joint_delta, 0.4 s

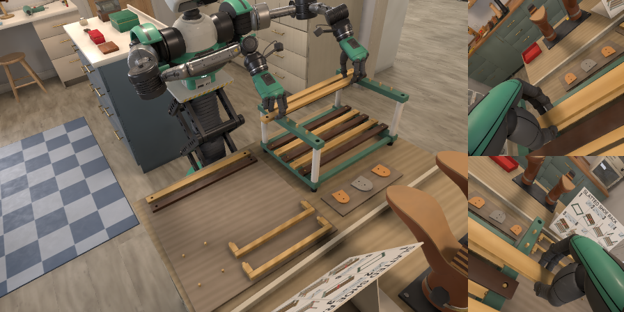R joints 100 23 -82 95 58 -87 70, 557 6 270, 0 0 -100, 100 0 0, 23, tips 15 27 124, 24 65 126, 6 65 125, -10 43 56, -22 42 51. L joints 103 72 -85 102 75 -68 31, 560 342 271, 0 0 -100, -100 0 0, 23, tips 15 -28 124, 23 -65 126, 6 -66 125, -10 -43 56, -22 -42 51. Torso joints 247. Base. Camera 1251 -521 839, -68 35 -65, 53 84 -11

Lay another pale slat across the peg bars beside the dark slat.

R511371480379490518515485t501518495i498490497m500493497r500500500l500500500 L529528459410555539378485t502481494i499511497m500509497r500500500l501501500 T499 B500500500
